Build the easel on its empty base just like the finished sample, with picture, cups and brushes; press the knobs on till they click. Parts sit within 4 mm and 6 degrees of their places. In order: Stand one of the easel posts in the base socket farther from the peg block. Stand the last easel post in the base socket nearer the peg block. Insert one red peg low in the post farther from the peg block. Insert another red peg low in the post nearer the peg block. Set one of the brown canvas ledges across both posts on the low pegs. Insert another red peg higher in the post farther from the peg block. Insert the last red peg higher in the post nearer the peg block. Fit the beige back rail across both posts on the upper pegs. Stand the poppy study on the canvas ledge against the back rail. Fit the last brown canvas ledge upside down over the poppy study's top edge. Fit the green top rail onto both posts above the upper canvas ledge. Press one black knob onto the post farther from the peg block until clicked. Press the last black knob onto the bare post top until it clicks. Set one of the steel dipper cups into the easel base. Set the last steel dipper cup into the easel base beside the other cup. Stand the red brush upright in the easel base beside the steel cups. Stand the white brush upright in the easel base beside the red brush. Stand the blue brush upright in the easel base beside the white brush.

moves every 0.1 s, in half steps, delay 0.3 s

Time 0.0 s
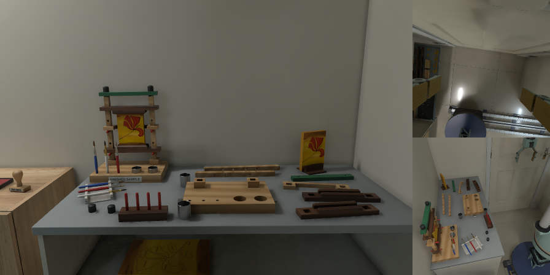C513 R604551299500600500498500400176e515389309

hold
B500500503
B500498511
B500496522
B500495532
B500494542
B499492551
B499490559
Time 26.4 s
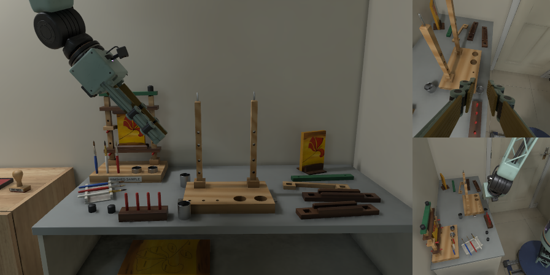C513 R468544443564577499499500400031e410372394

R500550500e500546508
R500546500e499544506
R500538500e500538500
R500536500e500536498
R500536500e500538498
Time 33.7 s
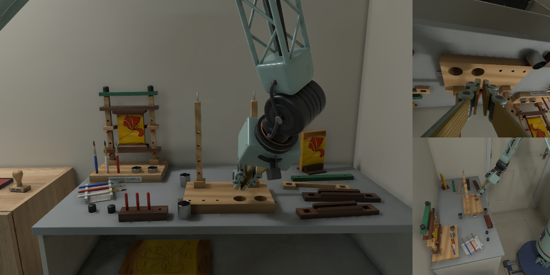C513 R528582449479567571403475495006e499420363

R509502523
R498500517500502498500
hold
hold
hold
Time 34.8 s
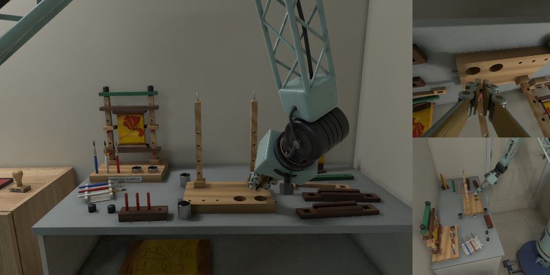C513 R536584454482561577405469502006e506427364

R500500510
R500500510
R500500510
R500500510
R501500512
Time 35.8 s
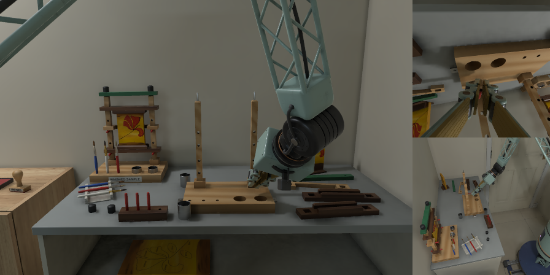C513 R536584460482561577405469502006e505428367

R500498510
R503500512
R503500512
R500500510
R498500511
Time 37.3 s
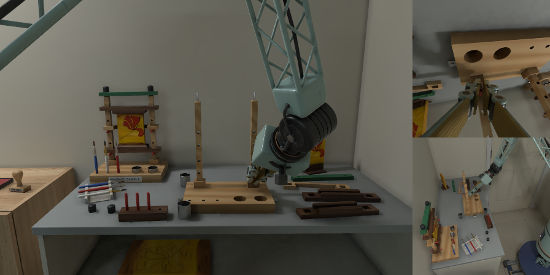C513 R537584467482561577405469502006e504429372

hold
hold
hold
hold
hold
hold
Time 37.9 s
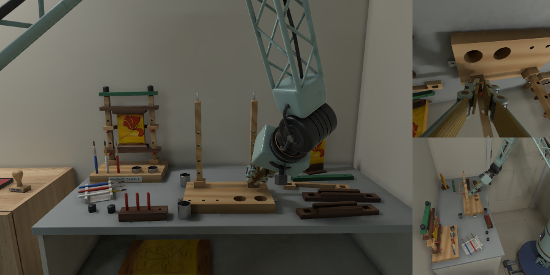C513 R537584467482561577405469502019e504429372

hold
hold
hold
R503488485
R504476471
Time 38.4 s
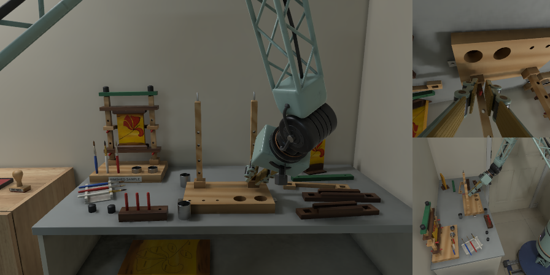C513 R537584467482561577405469502019e504429372

R494468462496498499500
R476470464489492496500
R452472469479486490500
R435474475473482487500
R426478479468480486500
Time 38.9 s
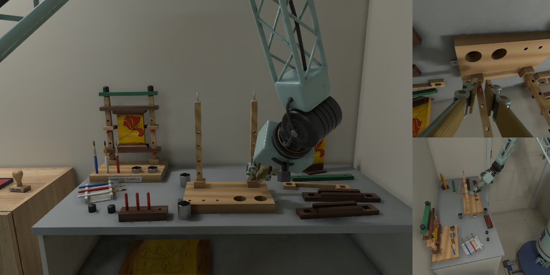C513 R536579461482563576405470502019e500422366

R432482478466480485503
R437484481468480484500
R439484483468480484505
R439488484468478484500
R442488486468478484500
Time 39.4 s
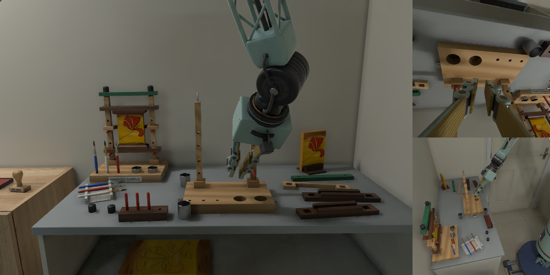C513 R517572453481583553402483491022e478407366

R444492486468478484500
R444492488468480484503
R446496489468480484500
R448496489468480484500
R448498489468478484500
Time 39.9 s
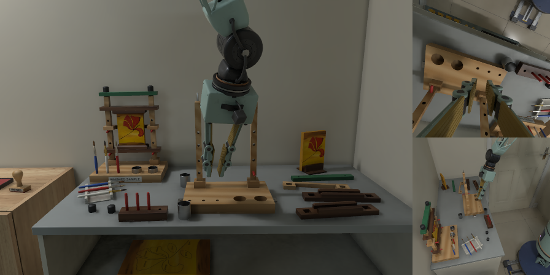C513 R503570449487595528403493477026e459400370

R448498489470478482503
R449502491470480482500
R445502491470480482500
R445506493470478484500
R445506491472478484500
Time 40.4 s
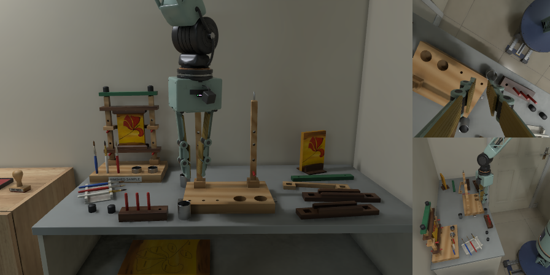C513 R489569446500600500408500460030e445398378

R445508491472480484500
R441510492472480484503
R440512495472478484500
R439512493474480483500
R452512494481486488500
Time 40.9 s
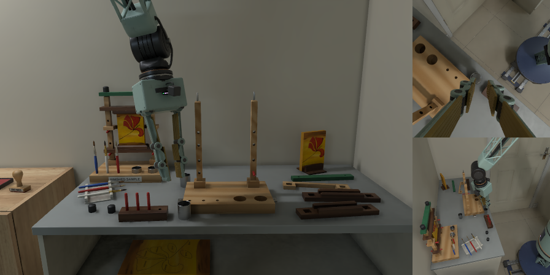C513 R474570443519595477418502443030e430402391

R467510497486490493500
R483504498
hold
hold
hold
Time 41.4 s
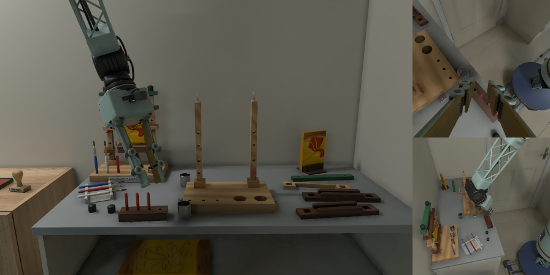C513 R461573442535587464428500431033e419407401

R500512500500500500500
R500524500
R500534500
R500534500
R498532500
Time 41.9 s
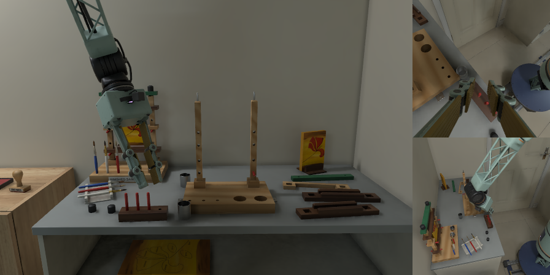C513 R461575442534587464428500431033e420408403

R498526500
R500514500
hold
hold
R500498500500500500468
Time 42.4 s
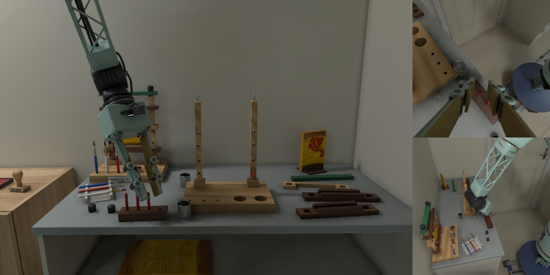C513 R461583442535586463428500431033e420412408

R500500500
hold
hold
hold
hold
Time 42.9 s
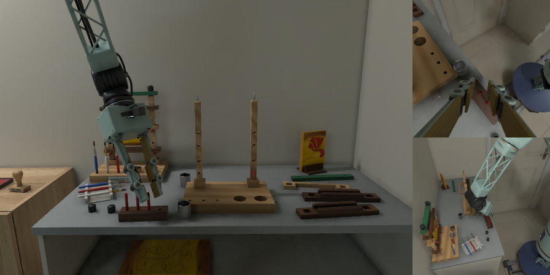C513 R461583442535586464428500431024e420412408

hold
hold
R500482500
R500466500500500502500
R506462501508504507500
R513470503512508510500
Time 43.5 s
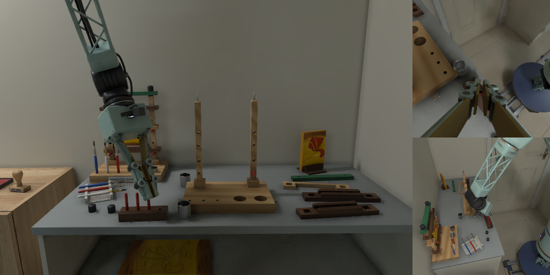C513 R461583442535586463428500431006e420411407

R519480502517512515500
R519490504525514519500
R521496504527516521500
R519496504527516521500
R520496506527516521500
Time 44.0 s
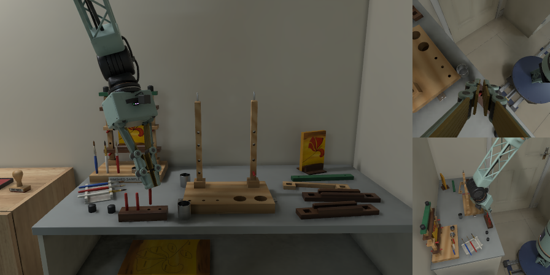C513 R464575442525592471423501436008e426403394

R519496504527518521500
R517498504527518521500
R517500504527518521500
R517500504527518521500
R517502504527518521500
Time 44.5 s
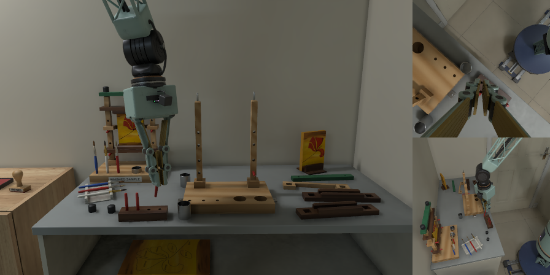C513 R470574444501600495413498451006e437398381

R517502504525518519500
R517504504525518519500
R516504507525520521500
R516506507525520521500
R516508507525518519500
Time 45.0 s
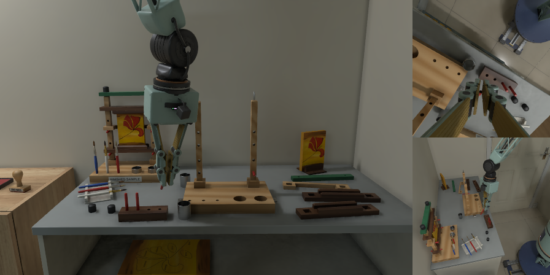C513 R474575445484597519407491465006e448397372

R515508505525518519500
R516508507525520521500
R518508508525520521500
R518510508525520521500
R520512508525520521500
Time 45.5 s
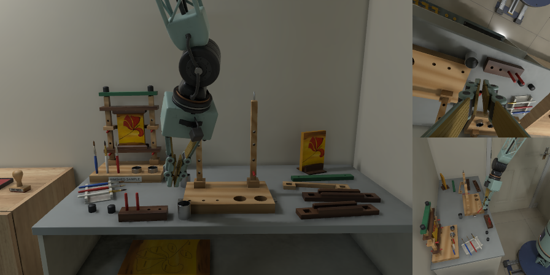C513 R479576447474587542404481479006e462401369

R520514506525520521500
R520514508525522521500
R520514508525522519500
R523516509523520520500
R524518509523520522500
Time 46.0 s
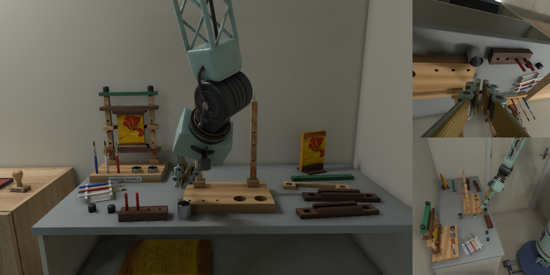C513 R484579449469569565406466491006e482411369

R526520509523520522500
R524518507522518518500
R518514508517514513500
R510508516510508508500
R500504520
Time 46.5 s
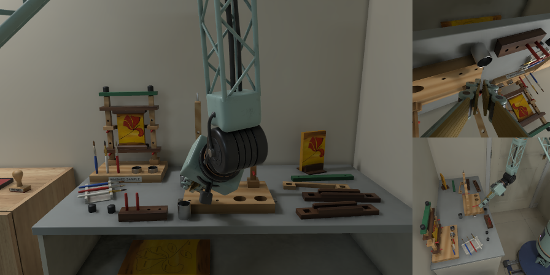C513 R491584451472549583414450500006e502428372

R499500515
hold
R500500500
hold
hold
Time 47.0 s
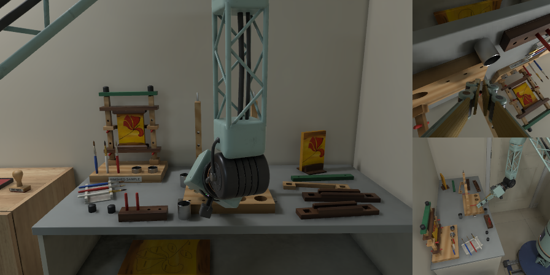C513 R493585455474542587416445501006e505432375

R500500502
R501498504
R502498508
R500500510
R500500510
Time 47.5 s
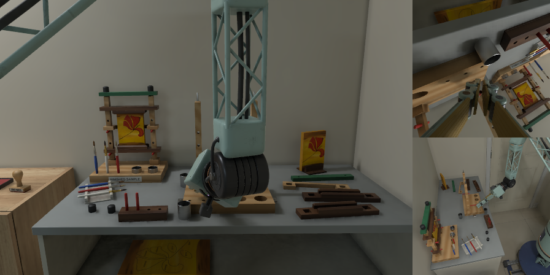C513 R493585455474542587416445501006e505432375

R500500510
R500500510
R500500510500502500500
R500500510
R500500510
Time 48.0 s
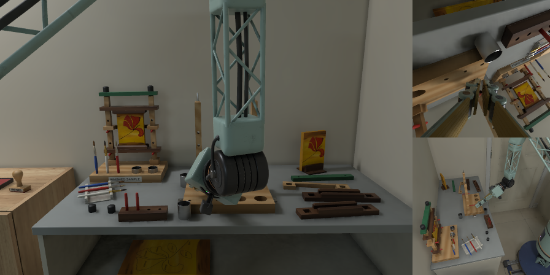C513 R493585458474542587416445501006e504432377

R500500510
R500500510
R501500512
R501500512
R500500510
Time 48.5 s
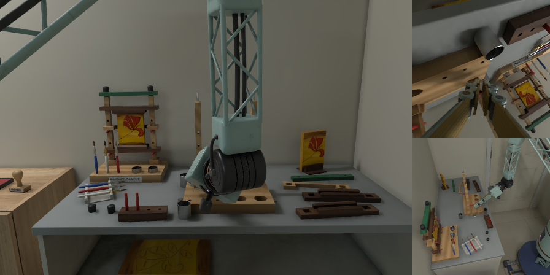C513 R493585461474542587416445502006e503432379

R500500510
R500500510
R500500510
R500500510
R500500510
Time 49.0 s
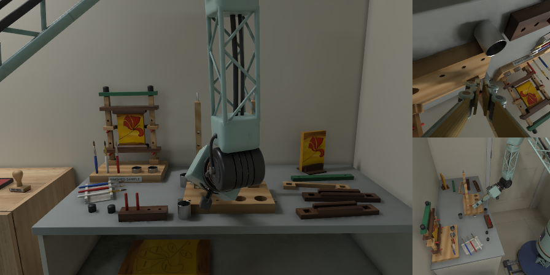C513 R493585464474542587416445502006e502433381

R500500510
R500500510
R500500510
R500500510
R501500506
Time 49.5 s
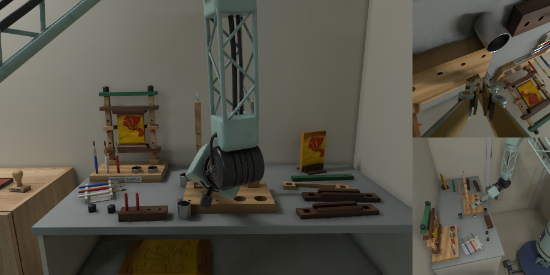C513 R493585467474542587416445502006e501433382

hold
hold
hold
hold
hold
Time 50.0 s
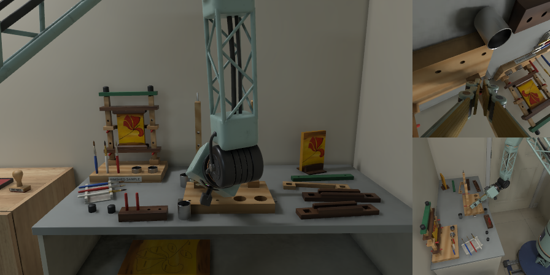C513 R493585468475542587416445502006e500433383

hold
R500500500500500500512
hold
hold
hold
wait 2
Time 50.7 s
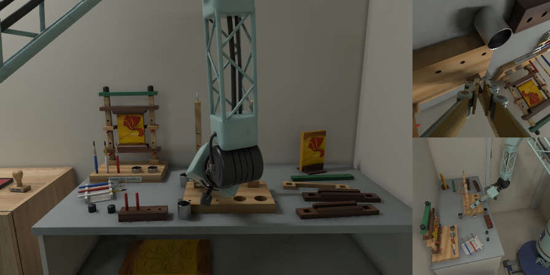C513 R493585468475542587416445502019e500433383

R505492485
R512484469500498500500
R522480458499496496500
R532484460496490493500
R550486467495482487500
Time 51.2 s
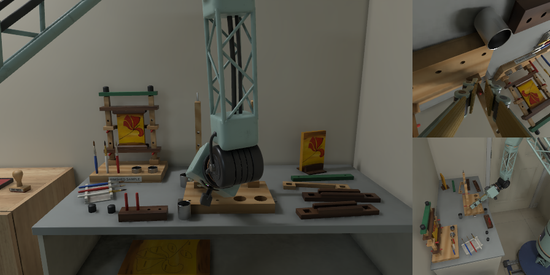C513 R494584466475542587416445502019e501431380

R566490475494474483504
R570494481491470479500
R572494484491470477509
R569494487491472477500
R567498490491474477505
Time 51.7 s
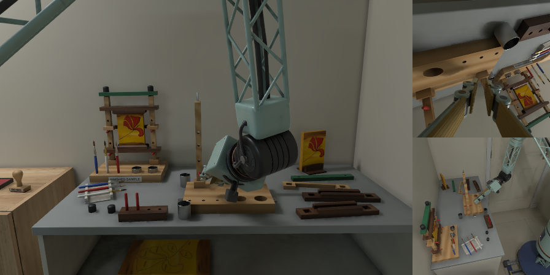C513 R507580457466548581411455490019e504427368

R564498492491474475500
R564500494491472475504
R563500497493472477500
R561500499493474477504
R560500501493474477500
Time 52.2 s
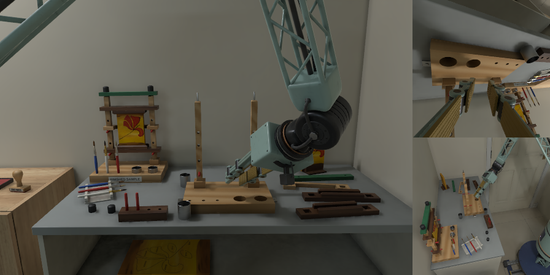C513 R526579453457562566410473467035e506428366

R560500503491474477505
R560504505491474477500
R559502506493472475504
R559504508493472475500
R559504508493472477504
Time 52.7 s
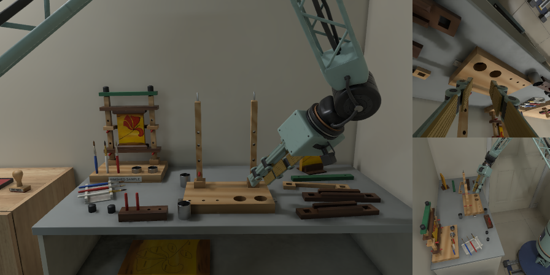C513 R544579453456575548418487445046e509433370

R557504510491474477500
R558504512491474475504
R559506516493472475500
R561506516493472477505
R561506516491472477500
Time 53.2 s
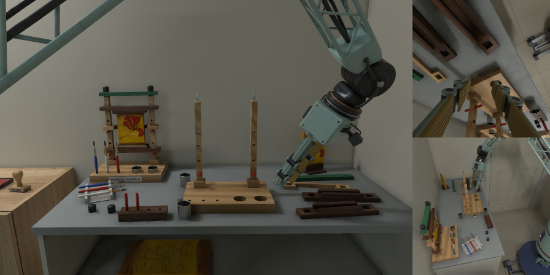C513 R562580455463588529436499423058e511440377

R561508517491472475500
R562508519493472475500
R563508519493472475500
R566508522493472475500
R567510524491472475500
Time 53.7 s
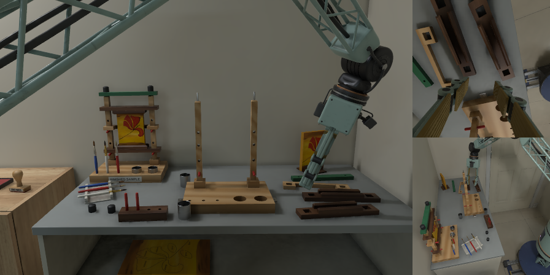C513 R579581458474596515457502410063e513449385

R567510524491472475500
R564510523493474477500
R551508520496480480500
R536506515497486486500
R516504509498492492500
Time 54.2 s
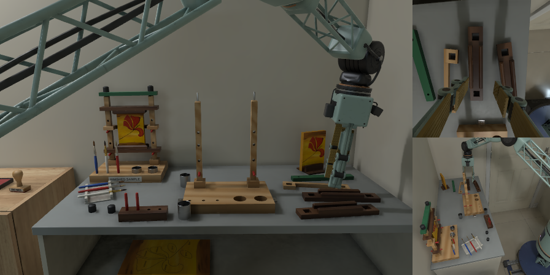C513 R598582463492600503483501401063e516461394

hold
R497502503
hold
hold
hold
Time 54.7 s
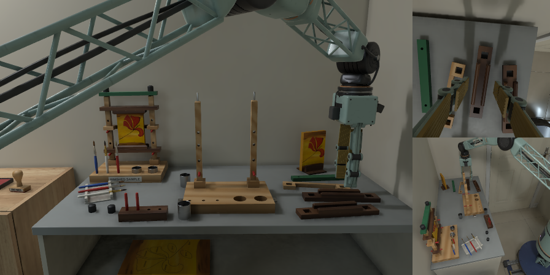C513 R605583466499600500492500400063e516464396

hold
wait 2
R500520500
R500538500
R500548500
R500544500
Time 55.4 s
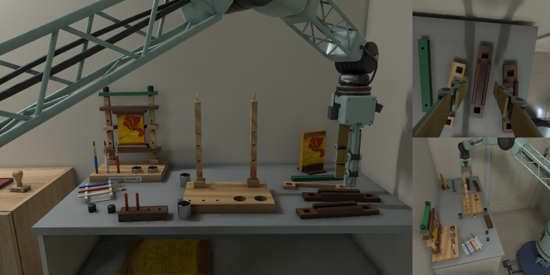C513 R604584466500600500492500400063e516464396

R500540500
R500536500
R500518500
hold
R500500500
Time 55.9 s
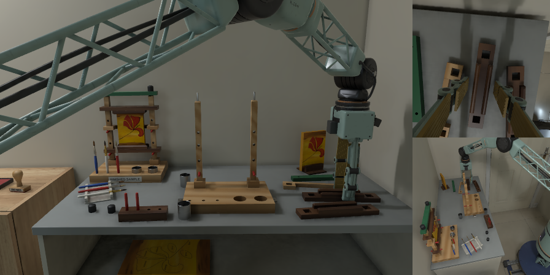C513 R604596466499600500492500400063e518469398

R500502500500500498465
hold
hold
hold
hold
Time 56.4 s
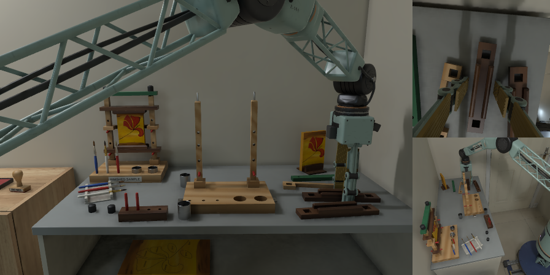C513 R604597466500600500492500400061e518469398

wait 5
R500498500
hold
hold
R500482500
R498462500
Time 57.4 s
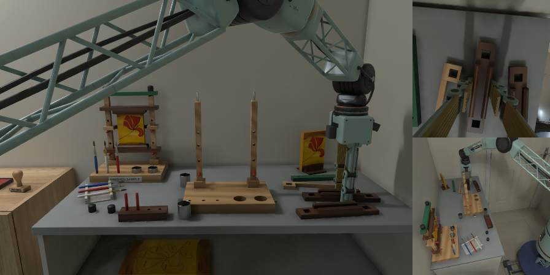C513 R604597466500600500492500400039e518469398

R479442498
R459432499
R444420496498498500500
R438416495
R437416493
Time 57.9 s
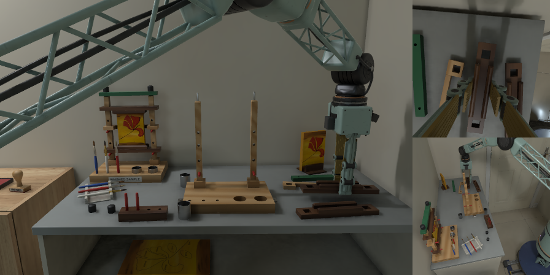C513 R598584465501600501492501400039e513459396

R439414491497498503500
R438416489
R437416491
R439416491498498502500
R439416491
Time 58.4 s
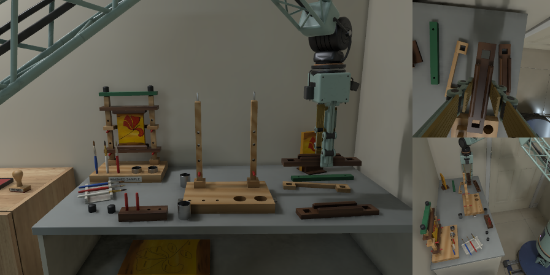C513 R583563463502600500494500400039e498437391

R439414491497498503500
R437416491497498503500
R435418494
R436418496499498504500
R433420500
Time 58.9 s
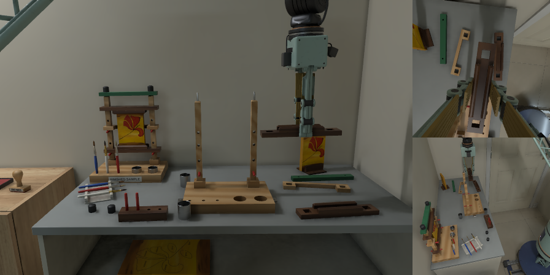C513 R566540461503600499495499400039e482419384

R429424503498498502500
R426428508498498502500
R423432515
R420442526
R416454539
